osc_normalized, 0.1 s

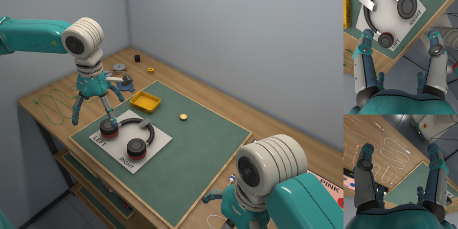R 456 -157 977, 0 0 -100, 0 100 0, 126, tips 0 -73 123, 72 0 123, 0 72 123, -72 0 123. L 423 289 991, 0 0 -100, 0 -100 0, 126, tips 0 73 123, 73 0 123, 0 -73 123, -73 0 123. Base. Camera 224 -194 1458, 51 50 -70, 73 -68 5

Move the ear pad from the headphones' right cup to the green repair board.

[0.003, 0.000, -0.002, 0.000, 0.000, 0.000, -1.00, 0.000, 0.000, 0.000, 0.000, 0.000, 0.000, 0.000, 0.000, 0.000, 0.000, 0.000, 0.000, 0.004, 0.000, -0.002, 0.000, 0.000, 0.000, -1.00, 0.000, 0.000, 0.000, 0.000, 0.000, 0.000, 0.000, 0.000, 0.000, 0.000, 0.000, 0.000, 0.095, 0.014, -0.074]
